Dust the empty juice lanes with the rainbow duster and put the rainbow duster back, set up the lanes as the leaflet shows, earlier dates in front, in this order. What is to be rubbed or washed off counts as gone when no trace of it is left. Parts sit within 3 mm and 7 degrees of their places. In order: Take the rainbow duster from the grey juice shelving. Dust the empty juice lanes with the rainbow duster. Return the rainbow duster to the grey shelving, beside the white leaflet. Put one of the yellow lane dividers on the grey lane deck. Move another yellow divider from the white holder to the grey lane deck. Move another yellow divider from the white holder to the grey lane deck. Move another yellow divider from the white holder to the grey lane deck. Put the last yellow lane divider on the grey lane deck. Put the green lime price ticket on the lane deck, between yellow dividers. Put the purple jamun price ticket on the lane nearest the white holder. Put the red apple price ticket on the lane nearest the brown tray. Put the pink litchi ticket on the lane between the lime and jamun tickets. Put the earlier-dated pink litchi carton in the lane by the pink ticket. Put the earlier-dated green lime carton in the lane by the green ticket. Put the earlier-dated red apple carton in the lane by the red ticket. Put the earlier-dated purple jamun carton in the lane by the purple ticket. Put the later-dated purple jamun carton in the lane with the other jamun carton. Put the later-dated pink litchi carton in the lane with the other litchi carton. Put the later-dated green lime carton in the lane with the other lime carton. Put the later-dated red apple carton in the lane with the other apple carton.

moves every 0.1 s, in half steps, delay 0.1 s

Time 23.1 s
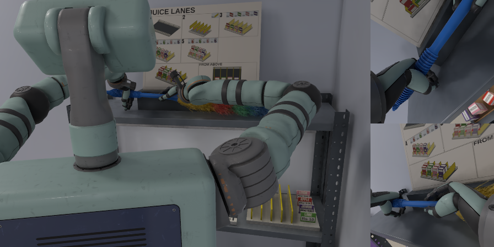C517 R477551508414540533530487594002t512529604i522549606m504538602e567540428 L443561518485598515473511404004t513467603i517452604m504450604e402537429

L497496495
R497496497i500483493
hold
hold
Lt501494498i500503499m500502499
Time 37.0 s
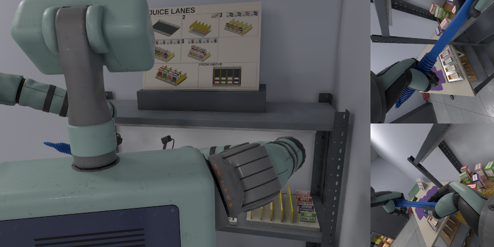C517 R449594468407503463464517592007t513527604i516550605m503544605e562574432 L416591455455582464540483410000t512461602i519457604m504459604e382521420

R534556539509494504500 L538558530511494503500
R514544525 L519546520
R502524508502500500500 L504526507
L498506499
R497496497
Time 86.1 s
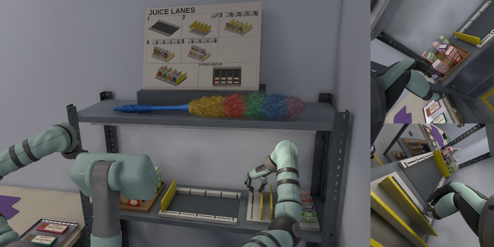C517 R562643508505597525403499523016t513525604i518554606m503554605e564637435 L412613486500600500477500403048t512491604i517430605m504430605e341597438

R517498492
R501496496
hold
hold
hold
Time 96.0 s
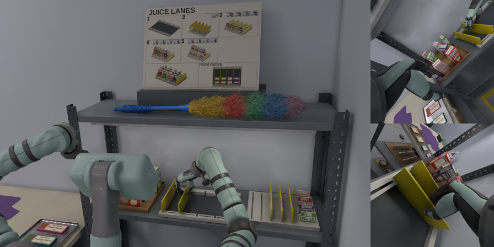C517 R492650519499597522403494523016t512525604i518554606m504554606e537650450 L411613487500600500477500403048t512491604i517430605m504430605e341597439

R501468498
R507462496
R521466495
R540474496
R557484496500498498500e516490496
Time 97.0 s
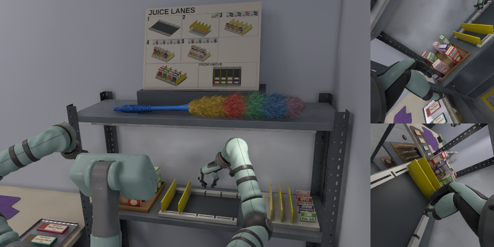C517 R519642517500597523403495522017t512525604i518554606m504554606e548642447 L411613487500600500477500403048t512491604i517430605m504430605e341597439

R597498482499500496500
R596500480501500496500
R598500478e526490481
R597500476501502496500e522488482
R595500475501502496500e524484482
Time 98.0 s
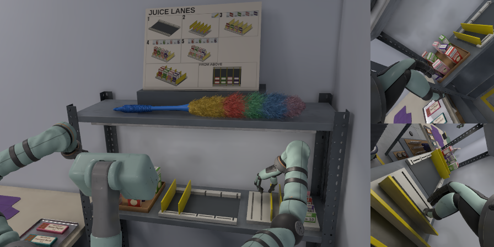C517 R570643506505597525403499523017t512525604i518554606m504554606e566634435 L412613486500600500477500403048t512491604i517430605m504430605e341597438

R514498490
R501496496
hold
hold
hold
hold
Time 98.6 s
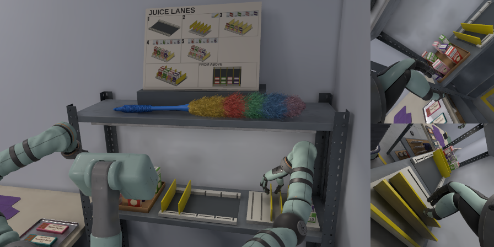C517 R574643505506597525403500523017t512525604i518554606m504554606e567633433 L412613487500600500477500403048t512491604i517430605m504430605e341597438

R495496497
hold
hold
hold
R497512497
R497526497501502498500
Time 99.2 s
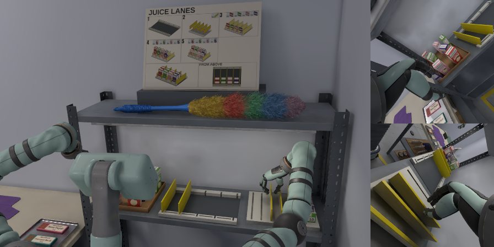C517 R574644505506597525403500523017t512525604i518554606m504554606e567633433 L412613487500600500477500403048t512491604i517430605m504430605e341597438

R499530496
R499528496500500500500
R498516499
hold
hold
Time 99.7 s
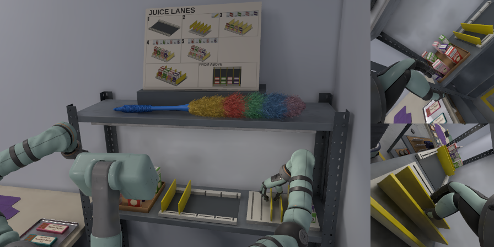C517 R574651505506597525403500524017t512525604i518554606m504554606e568639432 L412613487500600500477500403048t512491604i517430605m504430605e341597438

Rt500502501i500496500m500496500
R499496496t500504501i500494500m500494500
Rt501505500i500493499
Rt501507500i500493500m500494500
Rt500507500i500494500m500494500
Ri500495500m500494500
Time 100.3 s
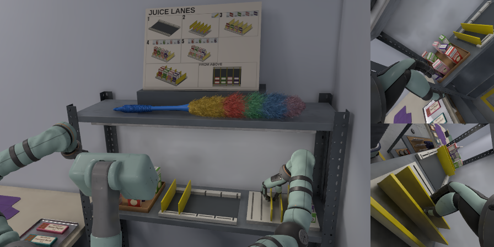C517 R574651505506597525403500524006t513529605i518548605m504548606e568639432 L412613487500600500477500403048t512491604i517430605m504430605e341597438

Rt500503499i500497499m500499499
Rt501507497i500495498m500498498
Rt501512495i499493497m500497497
Rt501513495
Rt501512496
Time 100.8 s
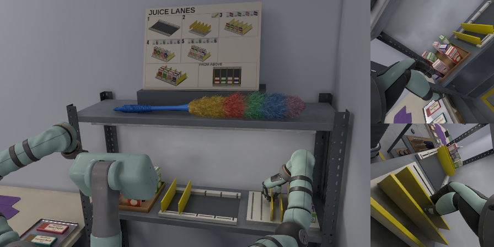C517 R574651505507597525403500524001t513532605i518545606m504546605e568639432 L412613487500600500477500403048t512491604i517430605m504430605e341597438

Rt501511496i500492497
hold
hold
R499480496
R495464497
R484462500500500498500
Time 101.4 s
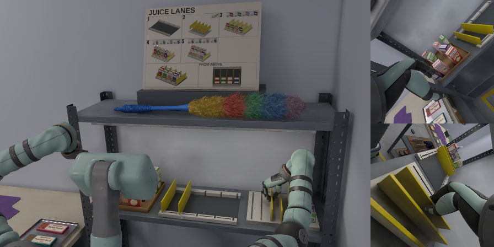C517 R574649505507597525403500524001t513532605i518545606m504546605e568638432 L412613487500600500477500403048t512491604i517430605m504430605e341597438

R470468503
R451474510499500496500
R434482516497500495500
R418486520497498495500
R408488521496498493500e463506534
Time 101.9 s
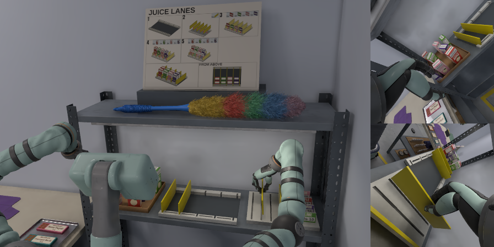C517 R563643507510597523403504524001t513532604i518545606m504546605e565635435 L412613487500600500477500403048t512491604i517430605m504430605e341597438

R401490518496498493500e460508537
R401492514496498493500
R400494512496498493500
R400496512497500495500
R401498508497500495500
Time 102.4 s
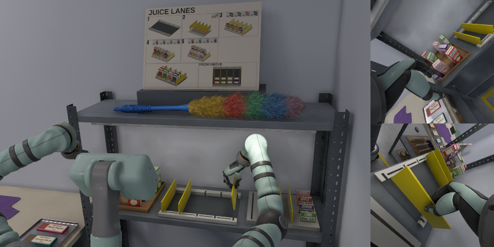C517 R537641513517597520403513522001t513532604i518545606m504546605e556636443 L412613487500600500477500403048t512491604i517430605m504430605e341597439

R402498505498500492500
R408500502498500492500e449504529
R419504499499500494500
R442512500
R468514497500500498500
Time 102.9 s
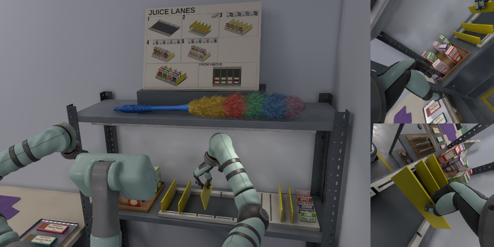C517 R511642515524596517405521522001t513532604i518545606m504546605e544637450 L411613487500600500477500403048t512491604i517430605m504430605e341597439

R487508497
R497500497
hold
hold
hold
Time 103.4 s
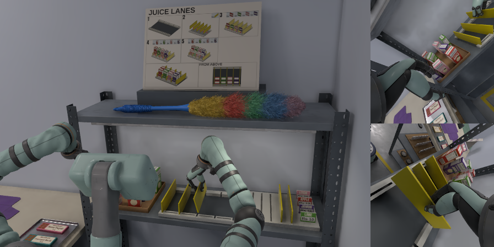C517 R507645515525595516405522522001t513532604i518545606m504546605e542638451 L411613487500600500477500403048t512491604i517430605m504430605e341597439

R501498498
R501498498499500502500
R503500497499500506500
R503502497500500508500
R503504497498500509500
R501506498498500507500
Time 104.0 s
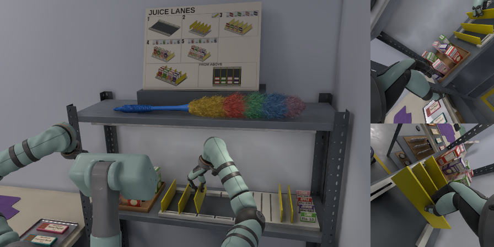C517 R507646515521597516404517522001t513532604i518545606m504546605e543639450 L411613487500600500477500403048t512491604i517430605m504430605e341597439

R500504498499498504500
R498502499
R498502499500498500500
R501502498501498504500
R510504498502500516500
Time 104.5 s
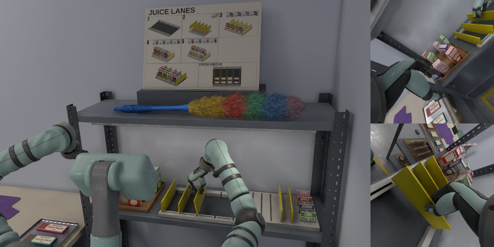C517 R506648515517597515403514520001t513532604i518545606m504546605e543641450 L411613487500600500477500403048t512491604i517430605m504430605e341597439

R514506499503502522500t502511496i499491496m500497499
R514504499504502524500
R510502500502504518500
R504502499
R498500499502504500500
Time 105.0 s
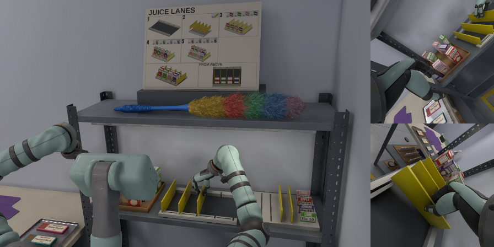C517 R509649516501599517403497522000t513532604i518545605m504546606e546647448 L412613486500600500477500403048t512491604i517430605m504430605e341597439

R496500499501504498500
R496502499499504496500
R496502501499504496500
R498502499502502500500
R501504496507500502500
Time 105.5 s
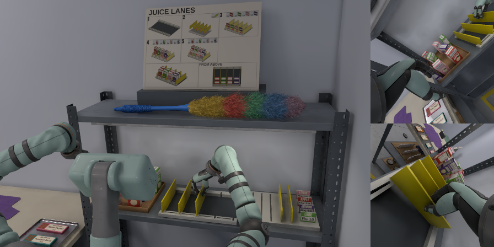C517 R508650516504598517403499526001t514532604i518545605m504546605e545647447 L411613486500600500477500403048t512491604i517430605m504430605e341597439

R504504493509498504500
R506502492509498504500
R504502493505498505500
hold
R501498498500500500500
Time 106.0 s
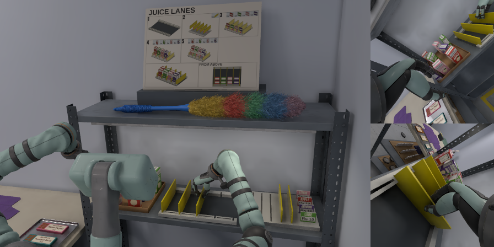C517 R509651515500597524403494524000t513532604i518545605m504546605e547652445 L411613487500600500477500403048t512491604i517430605m504430605e341597439

R500498498
hold
Rt501505498i499496498m500498499
Rt501500500i500500501m500499500
Rt500499500i500501500m500501500
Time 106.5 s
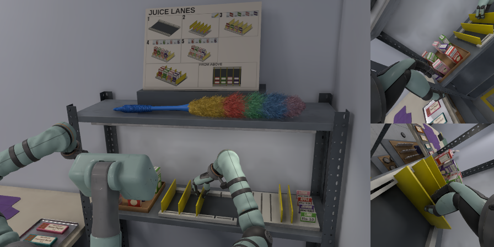C517 R508651515500597524403494524001t513532604i518545605m504546605e547652445 L411613487500600500477500403048t512491604i517430605m504430605e341597439

Rt500499500i500502500m500502500
Rt500498500i500504500m500503500
Rt500497500i500504499m500503500
Rt500493500i500511499m500507500
Rt500495500i500511499
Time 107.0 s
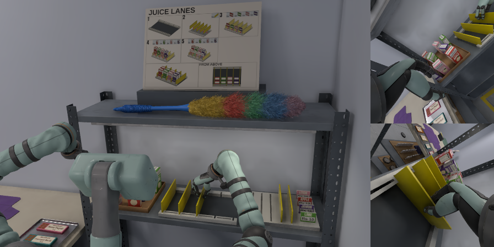C517 R508651515500597524403494524007t513528605i518547607m504549606e547652445 L411613487500600500477500403048t512491604i517430605m504430605e341597439

Rt500497500i500506499
hold
R501486498
R501466498
R505456497e492474510
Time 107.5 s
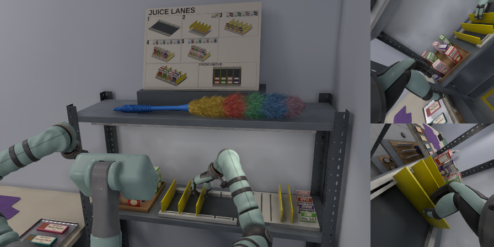C517 R509650515500597524403494524017t513524605i518554605m504554606e547651445 L411613487500600500477500403048t512491604i517430605m504430605e341597439

R516462496
R530474497501500498500
R545482497501500496500
R561486495499498494500
R581490494498500492500
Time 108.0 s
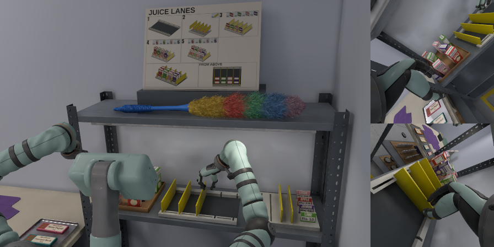C517 R517642515502597524403496524017t513524605i518554605m504554606e549645446 L411613487500600500477500403048t512491604i517430605m504430605e341597438

R597494491500500490500
R604498489500500490500
R606500486500500490500e523482486
R607500482500500490500e521482486
R604500479499500488500
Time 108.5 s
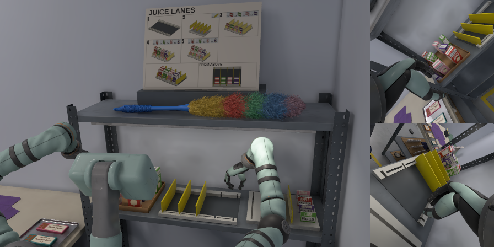C517 R545642512510597523403504523017t513524605i518554605m504554606e558639441 L412613487500600500477500403048t512491604i517430605m504430605e341597438

R603500477499500488500
R602500473497500488500
R598500470497500488500
R585500471500502490500
R569500473500502492500
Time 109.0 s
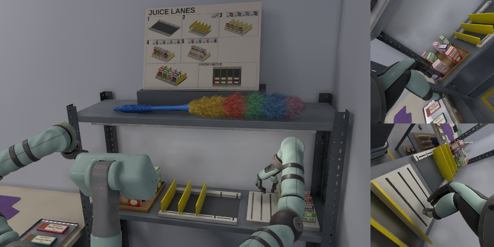C517 R574643506519596522404514523017t513524605i518554605m504554606e565632435 L412613487500600500477500403048t512491604i517430605m504430605e341597438

R546498478498500492500
hold
R501496496
hold
hold
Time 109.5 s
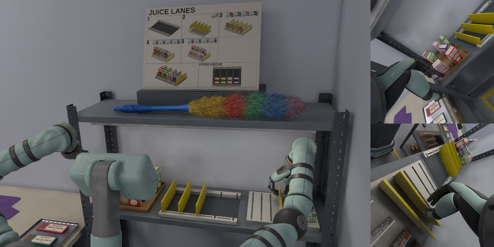C517 R582643503522595521404517523017t513524605i518554605m504554606e567629433 L412613487500600500477500403048t512491604i517430605m504430605e341597439

R497512497
R497526495
R497530495
R497526497
R497514497
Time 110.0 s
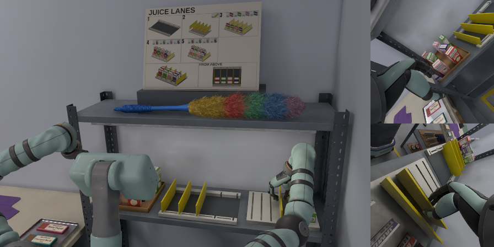C517 R582649503523595521404518523017t513524605i518554605m504554606e568634432 L412613487500600500477500403048t512491604i517430605m504430605e341597439

R497502497
hold
Rt500504500i500498500m500497500
Rt500506500i500496500m500494500
hold
Rt500505500i500496500m500494500
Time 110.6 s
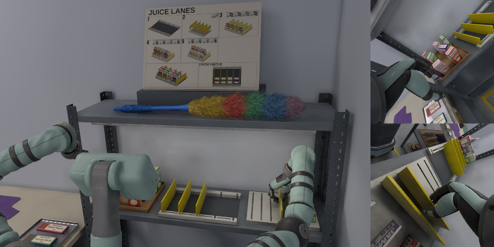C517 R582651503523595521404518523011t513528605i518552605m504551606e568635432 L412613487500600500477500403048t512491604i517430605m504430605e341597438

Rt500505500i500496500m500494500
Rt500505500i500496500m500494500
Rt500502500i500495500m500498499
Rt500500499i500495500
Rt500502499i500497500m500498499
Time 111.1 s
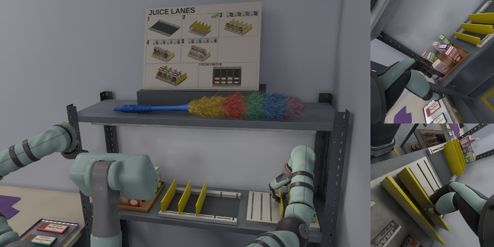C517 R582651503523595521404518523003t513531605i518547606m504546606e568635432 L412613487500600500477500403048t512491604i517430605m504430605e341597439

Rt500508498i499498499m500496499
Rt501513496i499497498m500495499
Rt501516495i499495497m500495498
Rt501514495i499494497
hold
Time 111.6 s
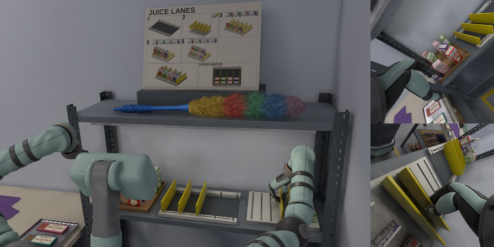C517 R582651503523595521404518523001t513533605i518546605m503546606e568635432 L412613487500600500477500403048t512491604i517430605m504430605e341597439

Rm501494497
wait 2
R499480496
R497464497
R484462500
R466468504
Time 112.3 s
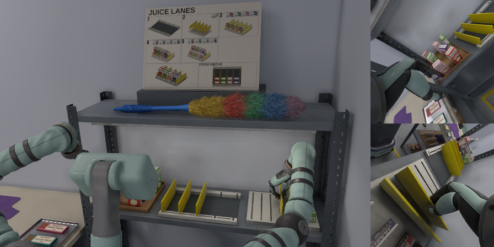C517 R581646503522595521404518523000t513533605i517547605m504545606e568633432 L412613487500600500477500403048t512491604i517430605m504430605e341597438

R447476509e483506516
R428482516500500500500
R412488520498500499500t500511496i500492497
R403490518
R399492515498500500500
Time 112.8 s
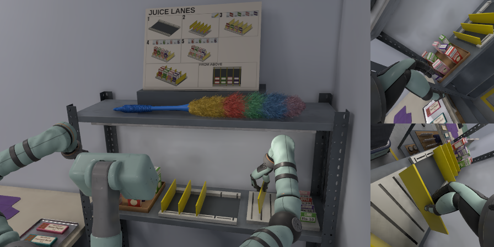C517 R563642507524595520405519523000t513533605i517547605m504545606e564633436 L412613487500600500477500403048t512491604i517430605m504430605e341597439

R398494513496498501500
R397494509
R399496506498500500500e462512530
R404500503498500500500
R414502501498498500500
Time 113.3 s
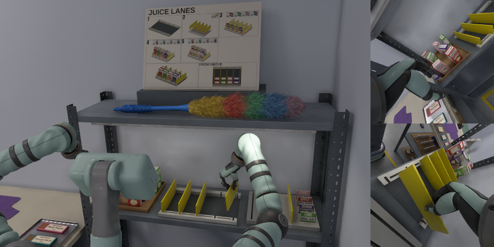C517 R535641511525595517405521522000t513533605i517547605m504545606e557636442 L412613487500600500477500403048t512491604i517430605m504430605e341597438

R438508499
R465514498
R485512498
R497502497
hold
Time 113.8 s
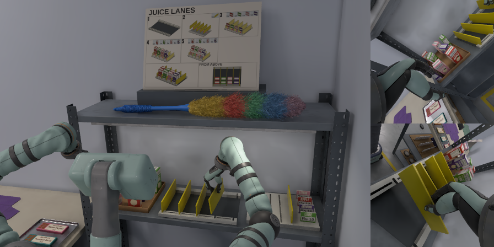C517 R523645511524595517404521521000t513533605i517547605m504545606e552639445 L411613487500600500477500403048t512491604i517430605m504430605e341597438

hold
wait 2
R503498497
hold
R501496498
hold
